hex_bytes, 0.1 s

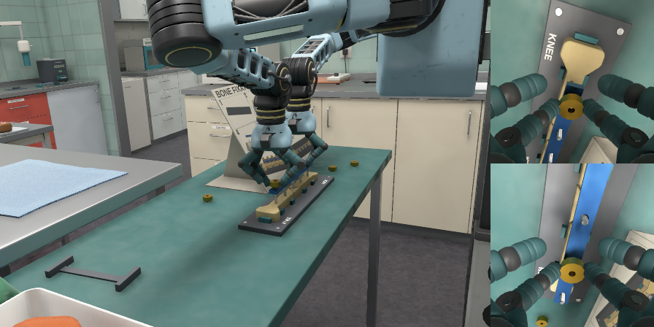R 115 302 978, 0 100 0, -97 0 25, 37, tips 19 -26 111, 19 26 111, -19 17 130, -19 -17 130. L 45 302 846, 0 100 0, -98 0 22, 36, tips 19 26 110, 19 -26 110, -19 -18 130, -19 16 130. Base. Camera 1239, -2 29 96, 100 5 0

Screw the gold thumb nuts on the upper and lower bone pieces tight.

7FF8308007EF801AABABB8008008008008008008008008008008008007FF837802807804AAAAD8800800800800800800800800800800800800800800800
